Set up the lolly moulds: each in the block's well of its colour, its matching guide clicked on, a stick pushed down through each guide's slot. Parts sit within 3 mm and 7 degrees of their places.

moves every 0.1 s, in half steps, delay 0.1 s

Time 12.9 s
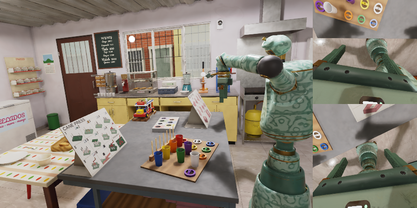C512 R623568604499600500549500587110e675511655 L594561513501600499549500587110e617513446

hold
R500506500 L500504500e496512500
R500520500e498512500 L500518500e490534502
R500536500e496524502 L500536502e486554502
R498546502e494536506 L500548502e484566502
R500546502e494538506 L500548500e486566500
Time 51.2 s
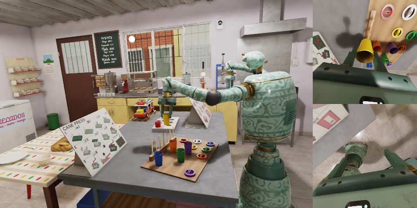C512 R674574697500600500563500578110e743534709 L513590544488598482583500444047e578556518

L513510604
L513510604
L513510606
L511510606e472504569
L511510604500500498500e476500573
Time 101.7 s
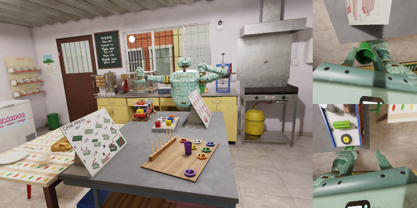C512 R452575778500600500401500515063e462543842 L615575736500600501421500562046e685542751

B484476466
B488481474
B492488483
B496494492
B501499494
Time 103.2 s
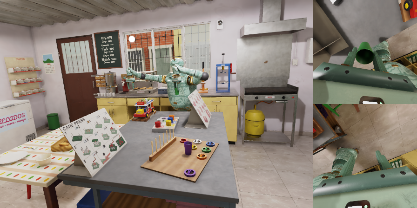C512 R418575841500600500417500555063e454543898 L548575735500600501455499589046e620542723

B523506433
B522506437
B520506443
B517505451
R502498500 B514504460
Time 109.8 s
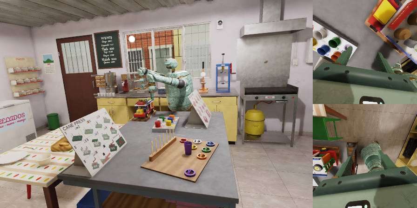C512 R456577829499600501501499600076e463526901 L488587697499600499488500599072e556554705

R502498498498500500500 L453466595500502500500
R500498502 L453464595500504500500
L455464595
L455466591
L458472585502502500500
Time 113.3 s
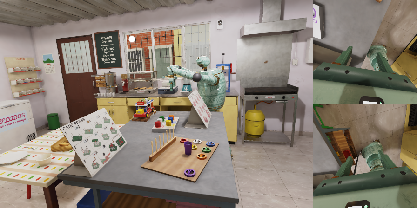C512 R558577839500600500529500596076e582525908 L543577750500600500517500599072e602542713

B439528475
B440528476
B440528476
B441527476
B443526477
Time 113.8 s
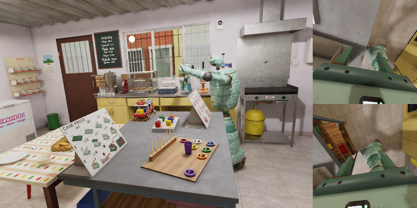C512 R595577837500600500538500592076e625525903 L571577749500600500526500596072e626542708

B445525478
B447524478
B449523479
B452522481
B454521482
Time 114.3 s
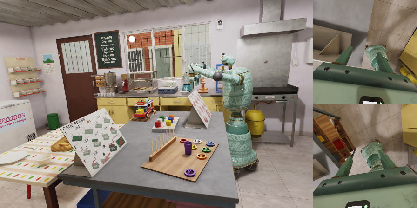C512 R628577832500600500546500589076e663525896 L597577747499600500535500594072e648542701

B457520482
B460518484
B464516485
B467515487
B471513488
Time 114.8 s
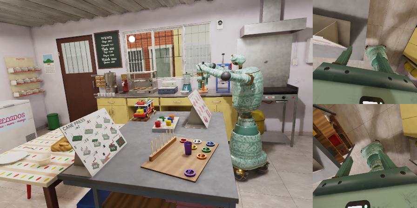C512 R652577827500600500552500586076e692525887 L616577744499600500541500591072e664542694

B475511490
B479510492
B482508493
B487506494
B491504496
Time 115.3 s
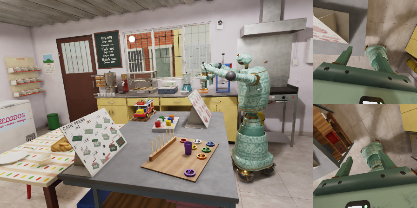C512 R666577823500600500555500584076e708525882 L626577741500600500544500590072e673542690

hold
hold
hold
hold
hold
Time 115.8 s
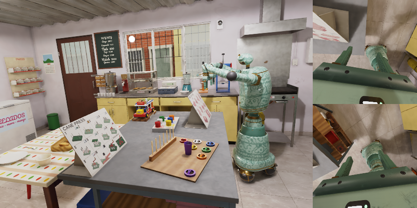C512 R668577822500600500555500583076e711525881 L628577741500600500545500590072e674542689

hold
B501502500
B502506501
B503511502
B505516503
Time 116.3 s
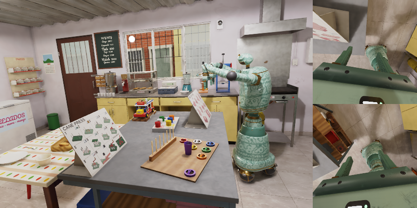C512 R668577821500600500555500583076e710525880 L628577740500600500544500590072e674542688

B506521504
B508525504
B509529505
B510533506
B511537507
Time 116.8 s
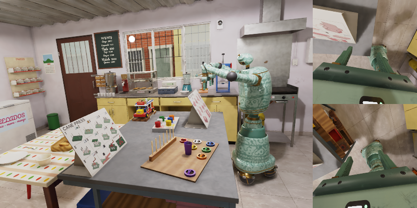C512 R661577808500600500554500584076e702525867 L622577726500600500543500590072e669542675

B513541507
B514544507
B514547508
B515551509
B516554510
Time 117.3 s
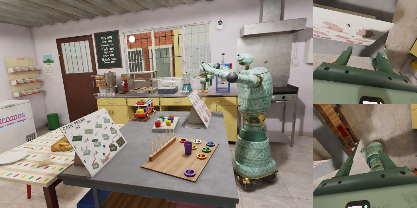C512 R649577783500600500552500586076e688525844 L612577700500600500541500591072e661542650

B517557510
B518560511
B519562511
B520564511
B520566511
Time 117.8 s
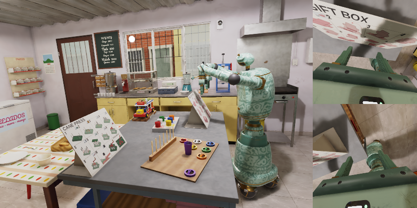C512 R633577748500600500548500588076e670525810 L600577664500600500537500593072e651542616

B520568512
B520569513
B521570512
B521570512
B521570512
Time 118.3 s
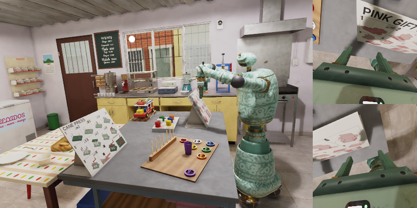C512 R617577706500600500544500590076e651525770 L588577620499600500532500595072e640542575

B521570513
B521570513
B521569512
B521569512
B521567512
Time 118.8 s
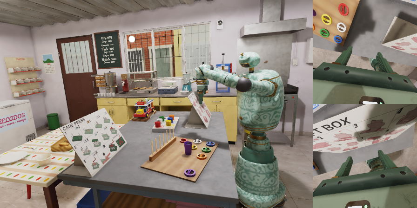C512 R602577663500600500540500592076e633525728 L577577575499600500528500596072e632542533

B520566511
B519564511
B518562511
B518560511
B517557510
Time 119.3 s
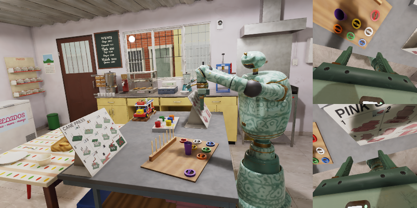C512 R590577621500600500535500593076e618525688 L569577533500600500524500597072e625542493

B517554509
B516551509
B514548509
B513544508
B513540507
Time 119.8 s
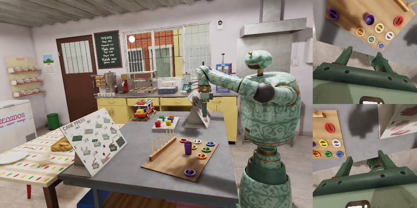C512 R581577587500600500532500595076e607525655 L563577498500600500520500598072e621542460

B512537506
B510533506
B508528505
B507524504
B506520503
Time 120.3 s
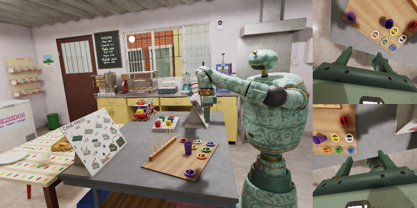C512 R576577564500600500530500595076e601525633 L561577475500600500518500598072e620542438

B505516503
B504511502
B502506501
hold
hold
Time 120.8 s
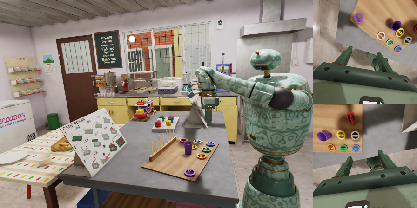C512 R575577555500600500529500596076e598525624 L560577466500600500517500599072e619542430

hold
hold
R500500500500502500500 L496508508
R502498500500504500500 L491518522
R502498500500506500500 L483536542
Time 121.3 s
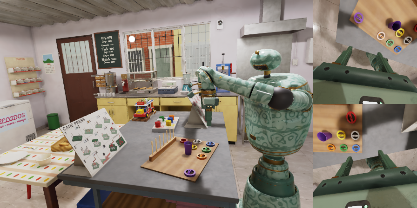C512 R575577555500600500529500596076e598525624 L559578467499600500517500599072e618543430

R500500500500506500500 L476550555
L472558563
L470560567
L470560569
L470562569500498500500
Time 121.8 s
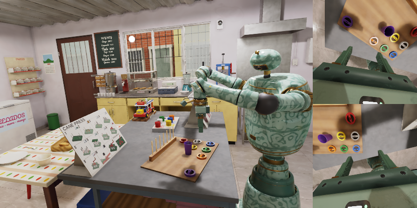C512 R575577556500600500533500594076e598525624 L552592481500600500517500599072e610550440

R502498500 L470562569
L470560569
L472558565
L474554559
L481540545
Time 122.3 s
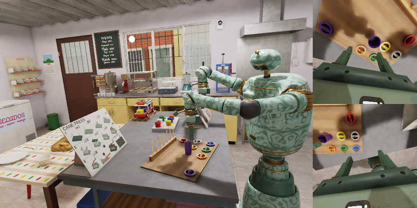C512 R575577556500600500533500594076e598525624 L544609500501600500516500599072e602559458

L489524530
L496510514
L498502502
hold
hold
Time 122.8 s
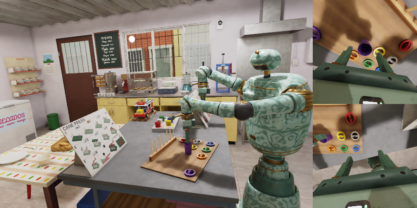C512 R575577556500600500533500594076e598525624 L541615507500600500516500599072e600563467

L502508500
L504520500
L504536500
L502544500
L500538500
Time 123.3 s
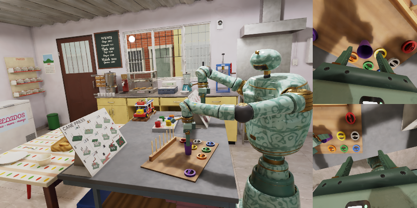C512 R575577556500600500533500594076e598525624 L541621507500600500516500599072e600566466

L502526500
L502512500
hold
hold
L502498500500500500471
hold
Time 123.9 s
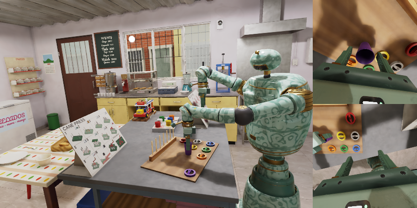C512 R575577556500600500533500594076e598525624 L541626507500600500516500599072e601569466

hold
L500500500
hold
L500500500500500500496
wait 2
L502500500
R502502498 L502496500
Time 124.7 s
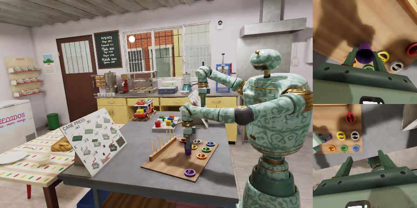C512 R575577556500600500533500594076e598525624 L541626507500600500516500599046e601569467

R500512490 L502482498
R499524480 L502468492
R495544462 L507462460
R492564446 L512462424
R490576436 L517468404
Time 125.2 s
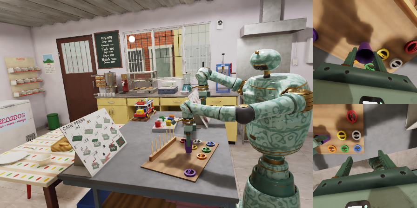C512 R574583551500600500533500594076e596528620 L542621503500600500516501599046e601567462

R492578434 L517476396
R492578436 L517478394
R490580436498502502500 L519476395
R490580434 L517478398
R492578436 L517480404
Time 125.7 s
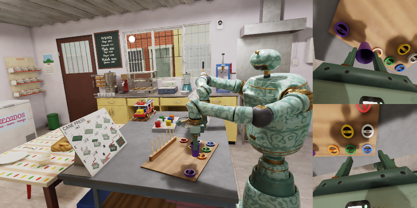C512 R571605533500600500533500594076e589540602 L547614476500600500516500599046e609564440

R492576438 L514484428
R492572442 L509490454
R493554456 L505496480
R495534472 L500498494
R498514488
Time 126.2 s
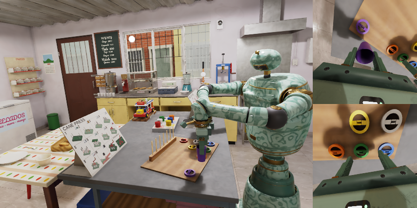C512 R569625517500600500533500594076e588554585 L550610459500600500516500599046e616562431

R500504498
hold
R500498500500500500500
hold
R500500500
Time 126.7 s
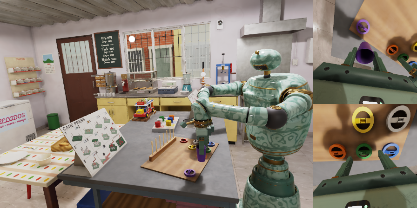C512 R569627515500600500533500594076e588556583 L550610459500600500516500599046e616562431

R498516500
R498532498
R498538498
R500536498
R502522500
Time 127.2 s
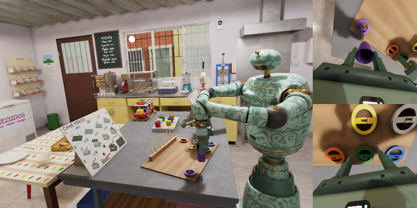C512 R568634515500600500533500594076e588560582 L550610459500600500516500599046e616562431

hold
hold
R500498500500500500466
hold
hold
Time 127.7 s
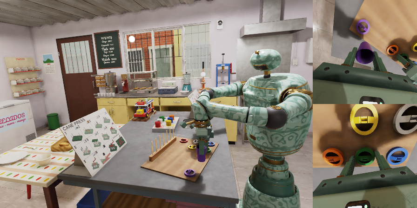C512 R568635515500600500533500594053e589562582 L550610459500600500516500599046e616562431

hold
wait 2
R502484500 L514494506
R504466506 L528486515
R511446526 L547476527
R519432549 L567470540
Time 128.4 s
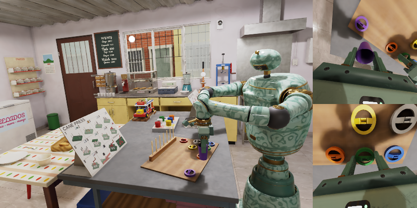C512 R568631516500600500533500594053e588559583 L554609461500600500516500599046e617562429

R524428567 L577466546
R528432575 L581462548
R528434577 L581462548
R530432577 L581464546e514474488
R530432577e520456579 L583464548e510474492
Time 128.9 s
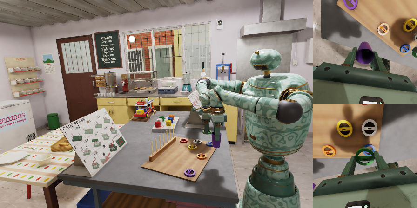C512 R575612535499600499533501594053e588545603 L574599474499600500516500599046e623554423

R530432577e524458579 L583462548
R530432577e530458575 L581462548e502478500
R528432577 L581464548500500498500e500460510
R528436575 L579466546
R526438571502500500500 L573466544
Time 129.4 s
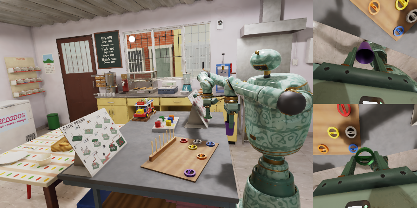C512 R582593555500600499533501594053e595533625 L596589487499600500516500599046e625546422

R520454553 L555474534
R513472532 L533484521
R506486514 L516492510
hold
hold
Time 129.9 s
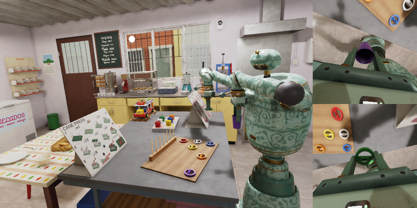C512 R586585566500600500533500594053e603527636 L606585494500600500516500599046e625538425

hold
hold
B498498500
B497494501
B495491502
B493489503
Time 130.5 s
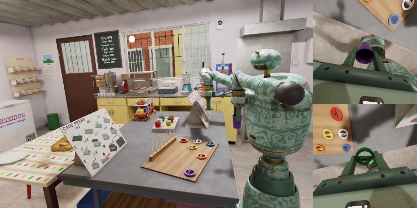C512 R586585567500600500533500594053e603527637 L607585495500600500516500599046e626538426

B492487503
B491485503
B489482504
B487479505
B486476505
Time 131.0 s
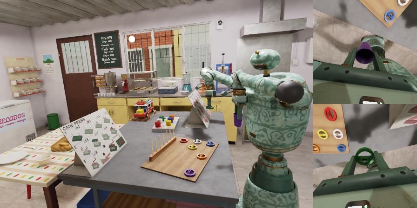C512 R590585575500600500532500595053e606527644 L612585503500600500515500599046e631538434

B484474506
B483472507
B482470507
B481468507
B479466507
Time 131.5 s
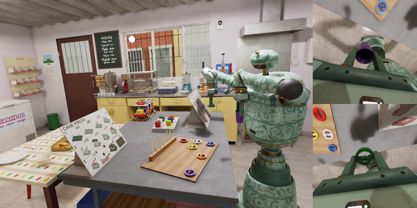C512 R597585589500600500530500596053e611527658 L620585518500600500512500599046e641538448

B478464508
B477462508
B477460509
B476459509
B475458509
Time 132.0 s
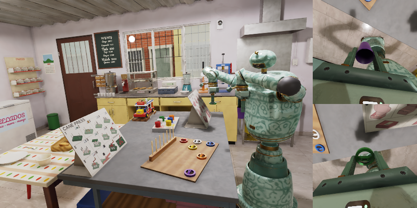C512 R606585608500600500526500596053e617527677 L631584538500600500509500600046e654538468

B473456510
B473455510
B473455510
B472454510
B472453511
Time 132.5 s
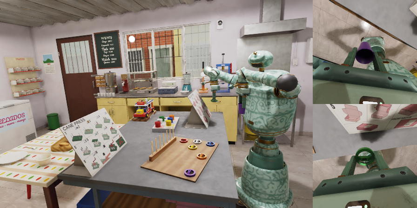C512 R615585631500600500523500597053e624527700 L643584562500600500505500600046e668538493

B472453511
B472453510
B471452510
B471452511
B472452511
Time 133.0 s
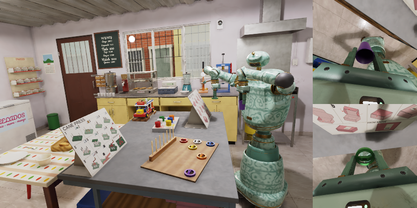C512 R625585656500600500519500598053e630527725 L655585588500600500501500600046e683538520

B472453510
B472454510
B472454510
B473454510
B473455510
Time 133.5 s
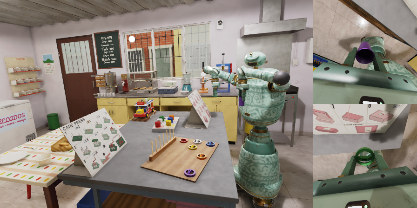C512 R633585681500600500515500599053e636527751 L666584614500600500497500600046e697538548

L500500500 B474457510
B475458509
B476460509
B476461509
B477462508
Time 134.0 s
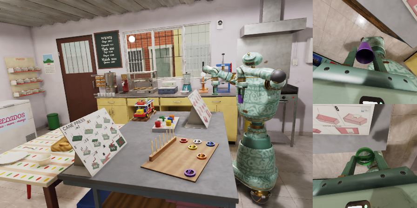C512 R639585704500600500511500599053e639527774 L675585638500600500493500600046e708538573

B479464508
B480466508
B481468507
B482470506
B483472506
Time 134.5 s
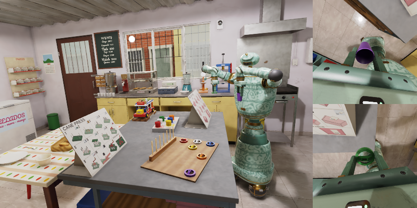C512 R643585722500600500508500600053e642527793 L681585658500600500490500600046e717538595

B484475506
B486477505
B488479505
B489482504
B490485503
